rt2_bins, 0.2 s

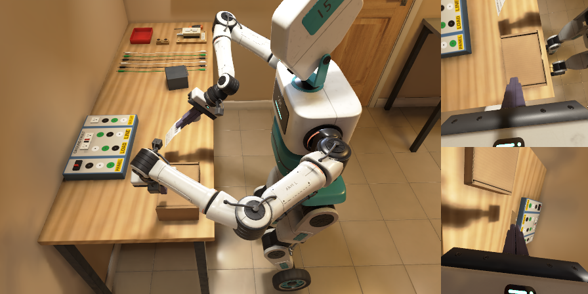R 499 -94 193, 72 0 -69, 69 1 72, 0. L 551 181 153, -2 -34 -94, -100 5 1, 0. Base. Camera 397 791 990, -4 -69 -73, -100 7 -1

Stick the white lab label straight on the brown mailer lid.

0 129 171 129 129 130 126 255 128 128 128 128 128 128 255 128 128 128
